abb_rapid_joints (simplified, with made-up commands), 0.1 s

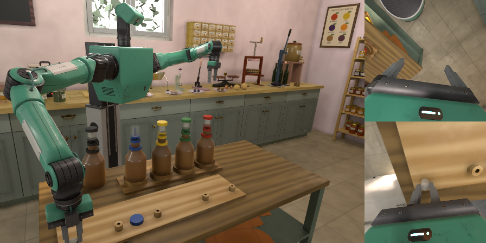R joints 69 82 -99 66 -79 61 -164, 444 -764 48, 0 0 -100, 56 83 0, 22. L joints 116 74 -100 118 104 -100 45, 462 383 381, 0 0 -100, 0 100 0, 110. Torso joints 665. Base. Camera 929 -1141 578, -38 87 -30, 91 41 4
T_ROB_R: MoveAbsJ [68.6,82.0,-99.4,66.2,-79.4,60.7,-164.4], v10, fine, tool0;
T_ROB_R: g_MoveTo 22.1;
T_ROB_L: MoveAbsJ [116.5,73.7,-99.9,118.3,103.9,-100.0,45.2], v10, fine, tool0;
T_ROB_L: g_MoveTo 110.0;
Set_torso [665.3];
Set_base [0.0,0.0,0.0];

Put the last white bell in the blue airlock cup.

T_ROB_R: MoveAbsJ [69.0,82.4,-99.1,66.8,-79.9,61.4,-164.2], v30, fine, tool0;
T_ROB_R: g_MoveTo 16.9;
